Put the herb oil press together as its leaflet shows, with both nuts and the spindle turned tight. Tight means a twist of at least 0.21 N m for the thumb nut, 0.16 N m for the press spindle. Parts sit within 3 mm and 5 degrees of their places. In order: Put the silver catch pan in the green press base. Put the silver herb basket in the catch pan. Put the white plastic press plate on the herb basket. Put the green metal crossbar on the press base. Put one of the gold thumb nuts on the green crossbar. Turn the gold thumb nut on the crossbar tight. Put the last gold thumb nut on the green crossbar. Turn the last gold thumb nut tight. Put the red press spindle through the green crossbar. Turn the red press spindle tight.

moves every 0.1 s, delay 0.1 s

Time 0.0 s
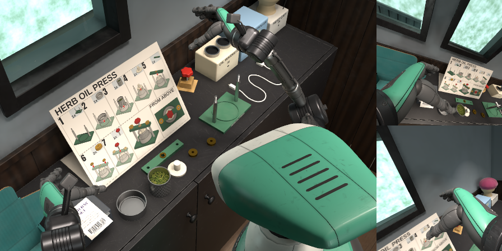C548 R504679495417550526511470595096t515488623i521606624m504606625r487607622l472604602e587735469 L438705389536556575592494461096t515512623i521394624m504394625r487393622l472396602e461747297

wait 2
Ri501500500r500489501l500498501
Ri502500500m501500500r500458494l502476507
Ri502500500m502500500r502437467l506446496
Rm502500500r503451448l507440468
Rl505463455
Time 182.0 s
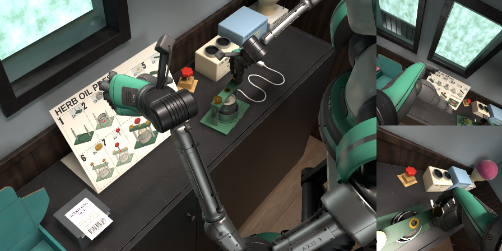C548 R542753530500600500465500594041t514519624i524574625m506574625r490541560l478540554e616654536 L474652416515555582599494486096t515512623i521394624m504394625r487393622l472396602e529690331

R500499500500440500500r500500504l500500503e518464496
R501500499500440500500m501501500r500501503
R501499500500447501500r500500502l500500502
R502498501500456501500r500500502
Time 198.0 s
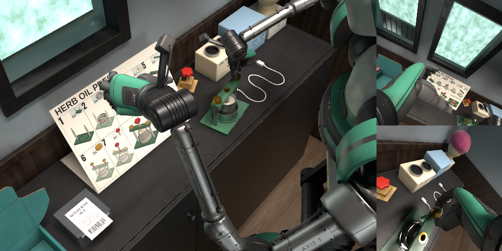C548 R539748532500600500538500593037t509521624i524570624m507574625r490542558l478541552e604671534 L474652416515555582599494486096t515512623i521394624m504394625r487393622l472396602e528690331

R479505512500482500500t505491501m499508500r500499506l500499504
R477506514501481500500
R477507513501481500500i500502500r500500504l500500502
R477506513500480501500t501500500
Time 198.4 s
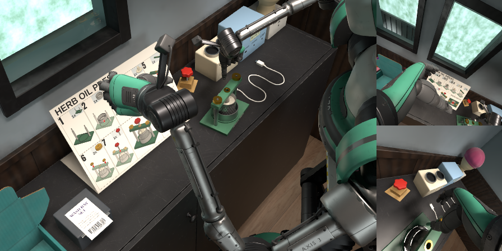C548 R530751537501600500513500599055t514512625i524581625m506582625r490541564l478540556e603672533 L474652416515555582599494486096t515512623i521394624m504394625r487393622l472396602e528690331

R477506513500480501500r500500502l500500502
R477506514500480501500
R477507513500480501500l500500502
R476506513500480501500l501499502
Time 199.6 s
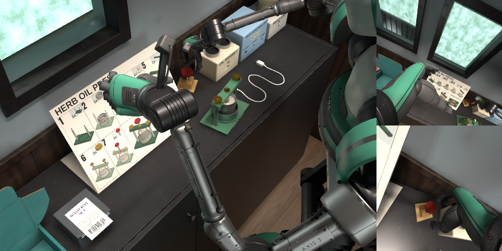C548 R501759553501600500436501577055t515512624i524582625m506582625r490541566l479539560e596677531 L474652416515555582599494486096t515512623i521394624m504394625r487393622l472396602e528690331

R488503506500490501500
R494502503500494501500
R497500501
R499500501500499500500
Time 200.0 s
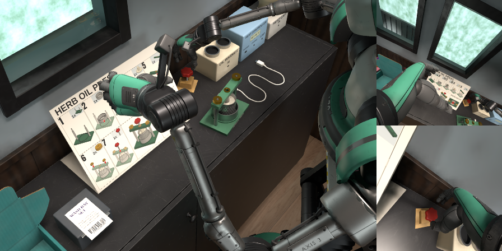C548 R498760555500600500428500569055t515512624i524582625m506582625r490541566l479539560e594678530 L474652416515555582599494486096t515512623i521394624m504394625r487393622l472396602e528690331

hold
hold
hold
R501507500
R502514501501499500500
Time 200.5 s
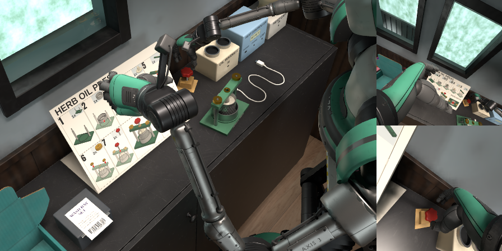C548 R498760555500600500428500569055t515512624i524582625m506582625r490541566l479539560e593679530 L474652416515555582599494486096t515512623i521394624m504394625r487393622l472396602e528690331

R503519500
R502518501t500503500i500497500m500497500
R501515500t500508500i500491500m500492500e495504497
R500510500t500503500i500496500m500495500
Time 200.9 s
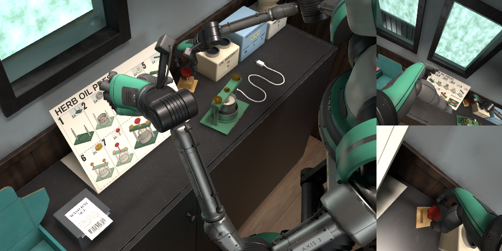C548 R498767556500600500427500568052t515513624i524580625m506581625r490541566l479539560e592682528 L474652416515555582599494486096t515512623i521394624m504394625r487393622l472396602e528690331

R500505500t501505500i499498500m500498500r500500499l500500499
R500503499t501510498i499496499m500497499r500500497l500500497
R500501500t501514498i499494499m500495499l501500497
Rt500498500i501500500m500496500r500500501l500500501
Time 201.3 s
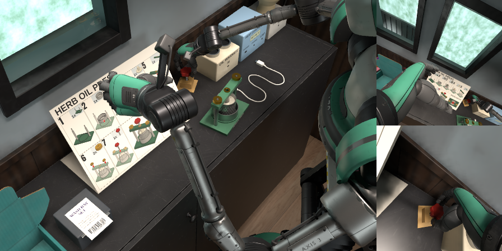C548 R498770556500600500427500569039t515521624i523575625m506575625r490541564l479539558e591682528 L474652416515555582599494486096t515512623i521394624m504394625r487393622l472396602e528690331

Rt500501500i500499500m500499500
Rt500507499i500497500m500497500r499500500l500501500
Rt501514498i499495500m500496499r500500497l501500497
Rt501512498r500500497l501500497
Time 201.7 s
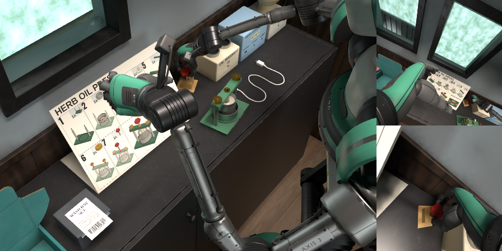C548 R498770556500600501427500569039t515521624i524574625m506575625r490540564l479539558e591682528 L474652416515555582599494486096t515512623i521394624m504394625r487393622l472396602e528690331

R500498500t501512498i499493499m500494499r500500497l501500498
R500490500m500493499r500500497l500500498
R500480500l500500498
R502473499500499501500t501512498r500500497l500500498
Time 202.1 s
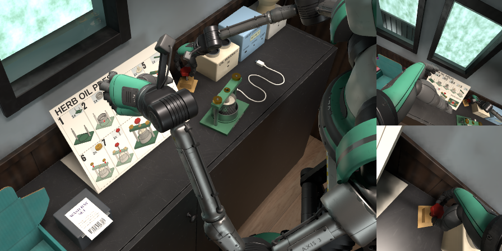C548 R498767556500600501427500569037t515522624i523574625m506574625r490540561l479539555e592680529 L474652416515555582599494486096t515512623i521394624m504394625r487393622l472396602e528690331

R505471496500497500500
R513470488500493500500r500501497l500501498
R520468480500489500500
R527467474499485500500
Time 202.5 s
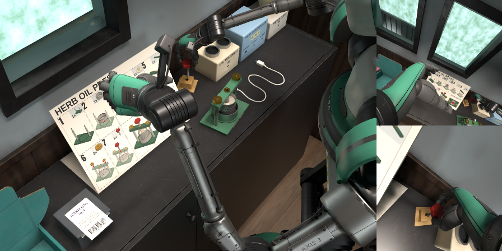C548 R502756552500600501423499564037t515522624i523574625m506574625r490541557l479540552e601671533 L474652416515555582599493486096t515512623i521394624m504394625r487393622l472396602e528690331

R530466470499483500500i500494499r499501499l500501499
R532468467499482500500
R534472464500482499500
R534478460500482499500m499494498r500502499l500501499
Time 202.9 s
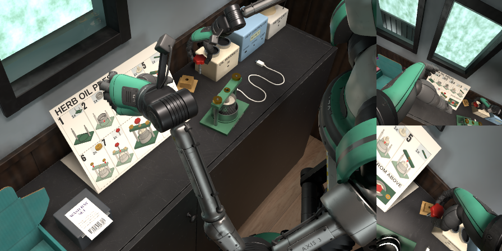C548 R514742540499600501410499544037t515522624i524573625m507574626r490542556l478541551e614655536 L474652416515555582599494486096t515512623i521394624m504394625r487393622l472396602e528690331

R533484458499482499500
R531491459499483499500
R528496463499485500500
R520499472499489500500
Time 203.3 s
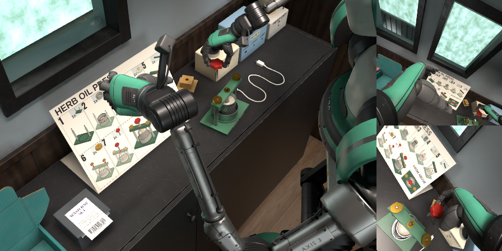C548 R527736524500600501402499521037t515522624i524573625m506574625r490543556l478542550e622642534 L474652416515555582599494486096t515512623i521394624m504394625r487393622l472396602e528690331

R513501482499493499500
R506501491499496499500
R503500496500498500500
R501500498500499500500
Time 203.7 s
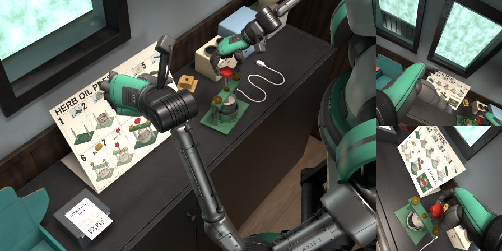C548 R532736517500600500401500512037t515522624i524573625m506574625r490543556l478542550e623640534 L474652416515555582599494486096t515512623i521394624m504394625r487393622l472396602e528690331

hold
hold
R500499500
hold
hold
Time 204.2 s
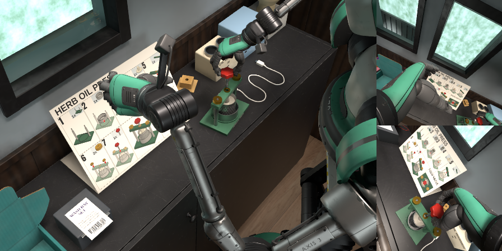C548 R532736517500600500401500512037t515522624i524573625m506574625r490543556l478542550e623640534 L474652416515555582599494486096t515512623i521394624m504394625r487393622l472396602e528690331

hold
R502501499500500502500
R504502497500500503500
R504503497500500503500
R503505497500500502500
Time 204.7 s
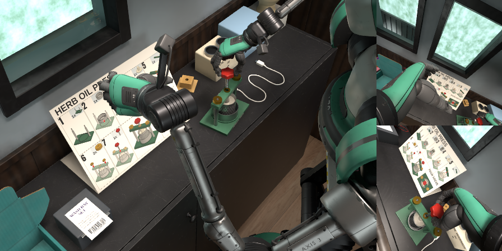C548 R533737516497600500401497512037t515522624i524573625m506574625r490543556l478542550e624640534 L474652416515555582599494486096t515512623i521394624m504394625r487393622l472396602e528690331

R501506498
R500505499
R500503501
hold
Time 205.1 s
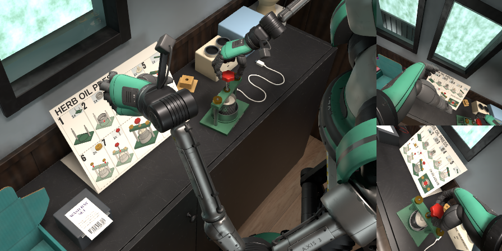C548 R533739515496600500401496512037t515522624i524573625m506574625r490543556l478542550e624641534 L474652416515555582599494486096t515512623i521394624m504394625r487393622l472396602e528690331

hold
hold
R499499500500503498500
R499500500500507496500
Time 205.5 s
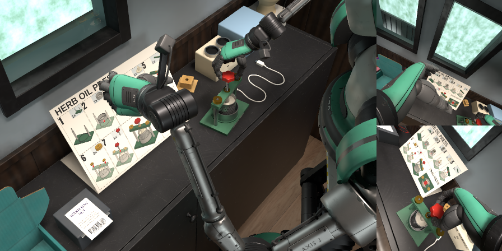C548 R533739516497600500401497513037t515521624i524573625m506574625r490543556l478542550e624642534 L474652416515555582599494486096t515512623i521394624m504394625r487393622l472396602e528690331

R500500500499514497500
R500499500499522498500
R500500499500536499500
R500500499500547499500
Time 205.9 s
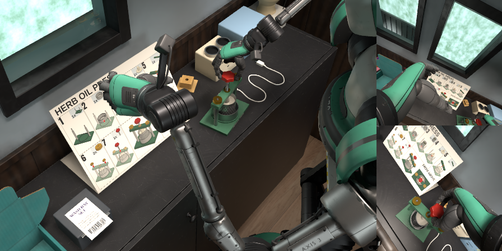C548 R533740515500600500410500543037t515521624i524573625m506574625r490543556l478542550e621646535 L474652416515555582599494486096t515512623i521394624m504394625r487393622l472396602e528690331

R500500499500553500500
R500500499500554499500
R500500499500555499500
R500501499500555499500e460540495
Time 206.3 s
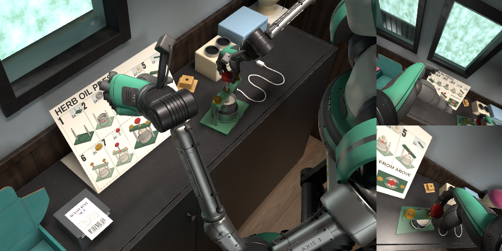C548 R533740516499600500464500593037t515521624i524573625m506574625r490543556l478542550e609661536 L474652416515556582599494486096t515512623i521394624m504394625r487393622l472396602e528690331

R500501499499554499500
R500501499499552499500t500510498i499496499m501496499
R501501499499543499500t500503500i500499500m500499500
R501502498500529499500t500499500i500501500m500501500
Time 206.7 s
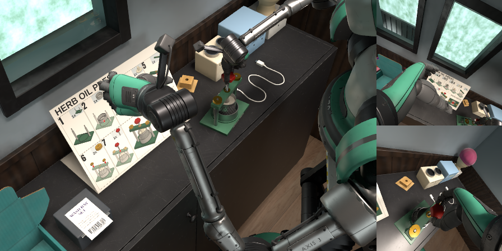C548 R532740516499600500533500594038t515521624i524574625m506574625r490543556l478542550e596673532 L474653416515556582599494486096t515512623i521394624m504394625r487393622l472396602e528690331

R501502499500507499500t500498500i500501500
R501501499500486500500t500498500i500501500m500501500
R501500500499466500500t500497500i500502500m500502500
R501500500500454500500t500494500i500505500m500506500r500499501l500499501
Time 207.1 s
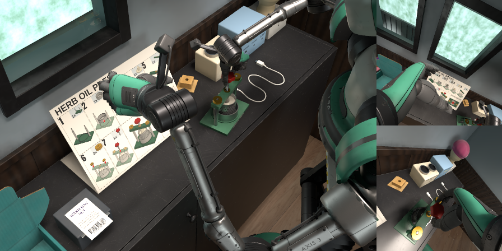C548 R533740516500600500522500598043t515519625i524576625m506576625r490543556l478542550e598672533 L474653416515555582599494486096t515512623i521394624m504394625r487393622l472396602e528690331

R501500500500448500500t500492500i499508500m500507500r500499502l501497503
R501500500500447500500t500494500i499505500m500504500r500498506l500499504
R501499501500447501500r500499504l501498504
R501499501500447501500t500502500i500497500m500497500r500498508l501499506
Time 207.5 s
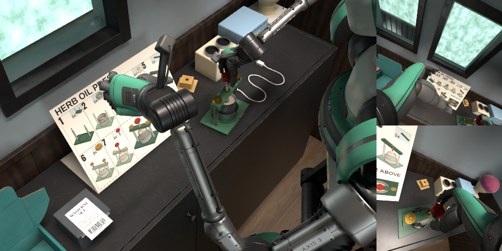C548 R533741515500600500450500587056t515512625i524583625m506582625r490541560l478540555e612659536 L474652416515555582599494486096t515512623i521394624m504394625r487393622l472396602e528690331

R501500500500447501500t500506500i500498500m500498500r500499505
R501500500500448501500t500503500i500498500r500500504
R501499501500452501500t500505500i500494500m500494500r500500501
R501499501499456500500t500504500i500490500m500490500e511482496
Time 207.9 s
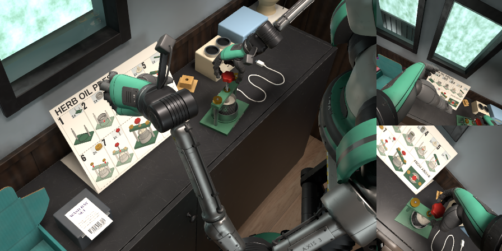C548 R533741515500600500405500532048t515516625i524579625m506579625r490540566l479539559e621645535 L474652416515555582599494486096t515512623i521394624m504394625r487393622l472396602e528690331

R500499502499462500500t500504500i500495500m500495500
R500499501499468501500t500504500i500501500m500501500
R500499501500482501500t500504500i500502500
R500499500500502501500t500502499i500496499m500497499
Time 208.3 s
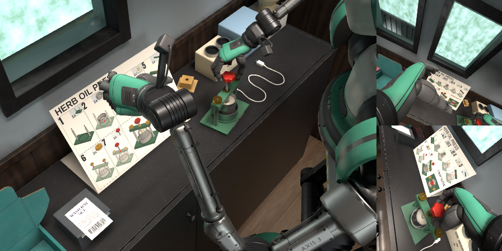C548 R533741516500600500401500489041t515521625i524577626m506577626r490540566l479539559e622640534 L474653416515556582599493486096t515512623i521394624m504394625r487393622l472396602e528690331

R500500500500521500500t500506499i500493499m500493499r500500498l500501499
R500500499500534500500t501510498i499491499m500492499r500500497l501500497
R499500500500541500500t501511498r500500497l501500497
R500500500500546500500t502510498i499493499m500493498r500500497l501500497
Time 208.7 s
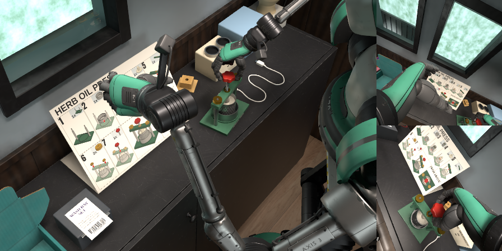C548 R533741515500600500404500529037t514522624i524574625m506575625r490540563l479539557e622645535 L474652416515555582599494486096t515512623i521394624m504394625r487393622l472396602e528690331

R500500500500550500500r500500497
R500500500500553500500t502511498r500500497l500500498
R500500499500553500500r500500497l500500498
R500500499500553499500l500501498
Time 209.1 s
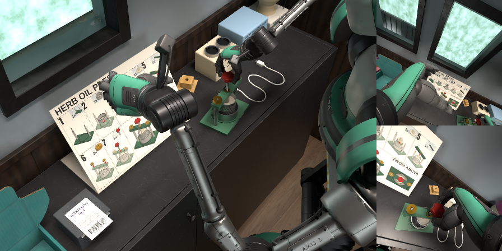C548 R533741516499600499447500585037t515522624i524574625m506574625r490540560l479539554e613657536 L474652416515555582599494486096t515512623i521394624m504394625r487393622l472396602e528690331

R500500499500553499500r500501498l500501498
R500500499500553499500
R500500499500552499500t501509498i499495499m500496499
R501500499500543499500t500503500i500498500m500498500
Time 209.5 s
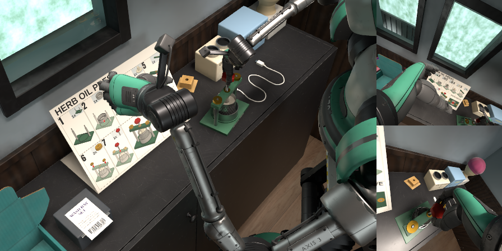C548 R532741516499600500519500598037t516522624i524574625m506574625r491541558l479540552e598671533 L474652416515556582599494486096t515512623i521394624m504394625r487393622l472396602e528690331

R501500499500530499500t500499500i500501500m500501500r500499501l500500501e482513493
R501500499500509499500i500501500m500501500
R501499500500488500500t500498500i500502500m500502500
R501500500500466500500t500498500i500502500m500502500
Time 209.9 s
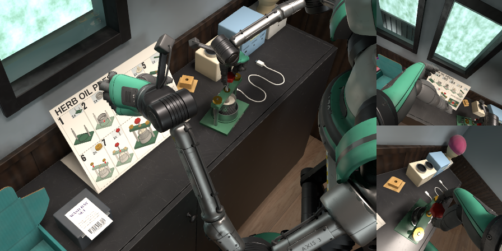C548 R533741516500600500536500593041t515520624i525577626m506576625r491540559l478540553e595674532 L474653416515555582599494486096t515512623i521394624m504394625r487393622l472396602e528690331

R501500500500452500500t500494500i500505500m500505500r500500501
R501500500500445500500t500492500i499505500m500505500r500500503l500500502
R501499501500443501500m500504500r500500503l500500503
R501499501500442501500r500500503l500500503
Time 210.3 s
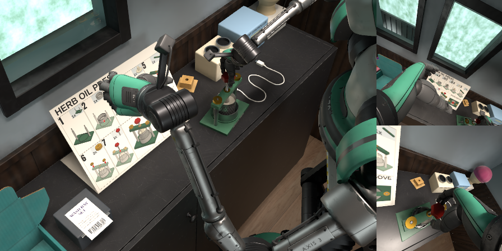C548 R533741516500600500465500594054t515513624i524582626m506581625r491540561l478540555e608662536 L474652416515555582599494486096t515512623i521394624m504394625r487393622l472396602e528690331

R501499500500442501500t500501500i500498500m500498500r499501505l501499505
R501499500500443500500t500506500r499501504
R501499500500444500500t500502500
R500498501500453501500t500505500i500495500m500495500
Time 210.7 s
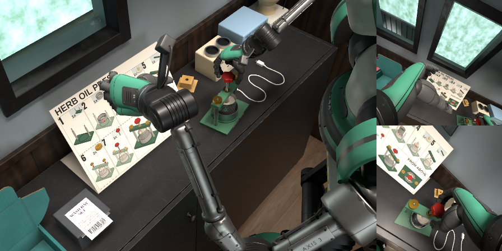C548 R533741515501600500408501540049t515516624i524580626m506580625r490540566l479539560e621646535 L474652416515555582599494486096t515512623i521394624m504394625r487393622l472396602e528690331

R500499501499463501500t500504500i500495500m500495500
R500499501499470501500i500495500m500495500
R500499501499472501500t500504500i500494500m500500499
R500499501500476501500t499504500i500499500m500501500
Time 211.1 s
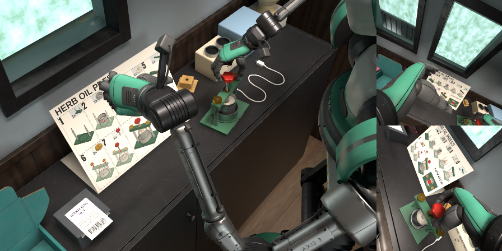C548 R533741516500600500400500494041t516520624i524575626m506576625r490540566l479539560e621640534 L474652416515555582599494486096t515512623i521394624m504394625r487393622l472396602e528690331

R500499500500481500500t500501500i500498500m500498500e489490500
R501499500500485500500t500505499i499496499m500495499r500500499l500500499
R500500500500494501500t500509498i499493499m500493499r500500497l500500497
R501500500500505500500t500511497i499492498m500493498e503502500
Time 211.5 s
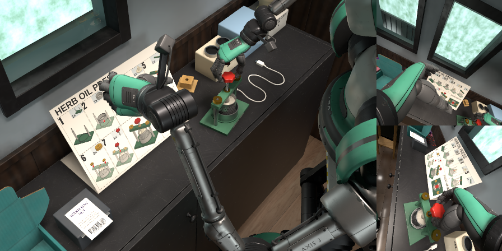C548 R533741516500600500403500474038t516522624i524574626m506575625r490540565l479539558e618637534 L474652416515555582599494486096t515512623i521394624m504394625r487393622l472396602e528690331

R501499499500512500500t500512497i499491498m500493498r500500497l501500497e509508500
R501500499500518500500t501512498r500500497
R501500500500524500500i499492499m500493498l501501498e515515500
R501500500500529500500r500500497l500500498
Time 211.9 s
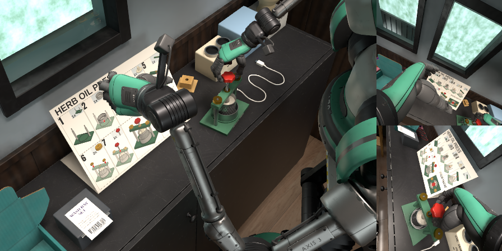C548 R533741516500600500400500497037t515522624i524574625m506574625r490540561l479540555e622642534 L474653416515555582599493486096t515512623i521394624m504394625r487393622l472396602e529690331

R500500499500532500500e505516501
R500500499500540500500t502511498r500501497l500500498
R500500499500549499500
R500500500500555500500
